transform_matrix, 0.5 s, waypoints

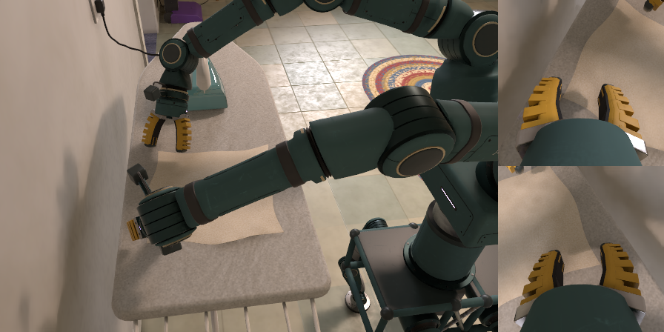R 757 -117 916, 24 60 -77, 93 -37 0, 53. L 771 108 916, 20 -61 -77, -95 -32 0, 53. Camera 671 619 1514, -10 -73 -68, -99 13 0
right matrix: 0.287 0.928 0.239 0.757 0.711 -0.374 0.596 -0.117 0.642 -0.001 -0.767 0.916; gripper: 0.053
left matrix: 0.245 -0.948 0.201 0.771 -0.726 -0.317 -0.611 0.108 0.643 0.004 -0.766 0.916; gripper: 0.053

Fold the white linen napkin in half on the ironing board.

right matrix: 0.291 0.926 0.240 0.761 0.710 -0.377 0.595 -0.107 0.641 -0.003 -0.767 0.892; gripper: 0.052
left matrix: 0.237 -0.951 0.198 0.774 -0.732 -0.309 -0.607 0.096 0.638 -0.001 -0.770 0.892; gripper: 0.052
